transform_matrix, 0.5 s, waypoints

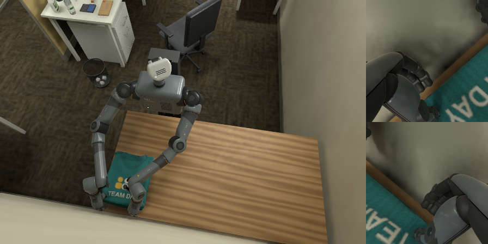R 734 -246 95, -17 6 -98, 98 13 -16, 36, tips 17 21 124, 26 73 125, 6 73 124, -15 73 121. L 729 -53 95, -16 -5 -99, -97 17 15, 36, tips 17 -20 123, 26 -73 124, 6 -73 124, -15 -73 121. Base. Camera 763 263 1557, -41 -7 -91, -16 99 0
right matrix: -0.119 0.978 -0.169 0.734 0.989 0.131 0.062 -0.246 0.083 -0.160 -0.984 0.095; gripper: 0.036; thumb: 0.017 0.021 0.124; index: 0.026 0.073 0.125; middle: 0.006 0.073 0.124; ring: -0.015 0.073 0.121
left matrix: -0.158 -0.974 -0.164 0.729 -0.985 0.168 -0.050 -0.053 0.076 0.153 -0.985 0.095; gripper: 0.036; thumb: 0.017 -0.020 0.123; index: 0.026 -0.073 0.124; middle: 0.006 -0.073 0.124; ring: -0.015 -0.073 0.121
base: 0.000 0.000 0.000

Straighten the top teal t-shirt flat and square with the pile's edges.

right matrix: -0.117 0.989 -0.090 0.736 0.989 0.124 0.076 -0.246 0.087 -0.080 -0.993 0.112; thumb: 0.017 0.021 0.123; middle: 0.006 0.073 0.125; ring: -0.015 0.072 0.121
left matrix: -0.155 -0.984 -0.088 0.732 -0.985 0.161 -0.066 -0.053 0.079 0.076 -0.994 0.111; thumb: 0.017 -0.021 0.123
